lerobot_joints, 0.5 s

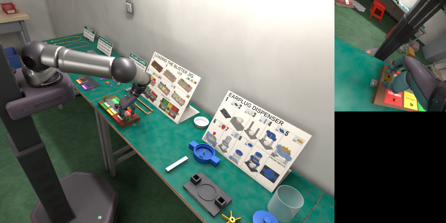R joints 50 93 55 88 -65 83 -142, 397 -84 854, 0 0 -100, -99 16 0, 23, tips 14 26 125, 24 65 125, 6 63 125, -10 40 66, -21 39 59. Torso joints 863. Base. Camera -114 -956 1683, 54 57 -62, 76 -65 5
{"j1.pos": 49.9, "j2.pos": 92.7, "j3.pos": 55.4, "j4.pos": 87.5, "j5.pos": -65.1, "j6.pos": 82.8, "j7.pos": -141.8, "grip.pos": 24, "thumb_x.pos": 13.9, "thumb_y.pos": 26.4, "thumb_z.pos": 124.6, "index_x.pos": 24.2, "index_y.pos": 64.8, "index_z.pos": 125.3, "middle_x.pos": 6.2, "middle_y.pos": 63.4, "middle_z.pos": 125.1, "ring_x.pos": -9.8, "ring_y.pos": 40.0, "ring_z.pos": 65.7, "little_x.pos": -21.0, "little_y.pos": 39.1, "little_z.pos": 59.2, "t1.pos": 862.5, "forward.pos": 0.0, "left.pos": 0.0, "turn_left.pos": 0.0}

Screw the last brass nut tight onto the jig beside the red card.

{"j1.pos": 70.5, "j2.pos": 93.5, "j3.pos": 56.1, "j4.pos": 95.4, "j5.pos": -53.2, "j6.pos": 54.7, "j7.pos": -100.0, "grip.pos": 4, "thumb_x.pos": 18.1, "thumb_y.pos": 51.6, "thumb_z.pos": 116.1, "index_x.pos": 21.6, "index_y.pos": 50.1, "index_z.pos": 121.2, "middle_x.pos": 5.3, "middle_y.pos": 52.3, "middle_z.pos": 120.4, "ring_x.pos": -9.7, "ring_y.pos": 40.5, "ring_z.pos": 61.1, "little_x.pos": -20.1, "little_y.pos": 40.1, "little_z.pos": 55.1, "t1.pos": 860.4, "forward.pos": 0.1, "left.pos": 0.1, "turn_left.pos": 0.0}
